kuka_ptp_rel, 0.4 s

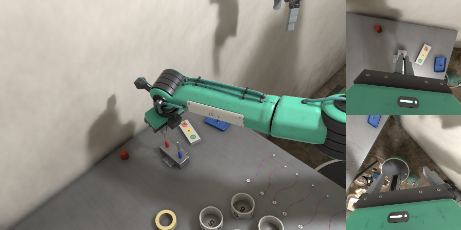R joints -27 133 43 124 -54 76 -125, 436 -248 299, 0 0 -100, 0 -100 0, 110. L joints 92 -2 -101 34 107 -69 -21, 825 -25 123, 17 -25 -95, -81 -59 1, 5. Torso joints 641. Camera 764 568 818, 3 -68 -73, -99 7 -11

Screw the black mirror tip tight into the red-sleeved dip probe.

R: PTP_REL {A1 -0.02, A2 0.20, A3 0.12, A4 -0.17, A5 0.17, A6 0.06, A7 -0.03}
L: PTP_REL {A1 -1.41, A2 -2.73, A3 3.27, A4 -7.82, A5 1.43, A6 -4.45, A7 -18.18}
L: GRIP(0.5)
SET_torso({t1 -1.1})
